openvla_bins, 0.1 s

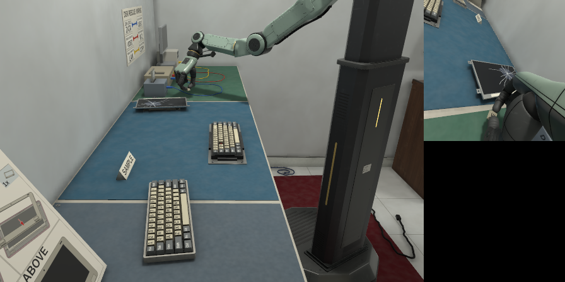R -127 -260 1706, -1 91 41, -64 31 -70, 3, tips 23 40 129, 24 69 131, 8 54 76, -14 52 68. Base. Camera 505, 0 -91 -41

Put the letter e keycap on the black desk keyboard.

128 119 124 128 128 128 0 128 128 128 128 128 128 128 128 128 128 128 128 128 128 128
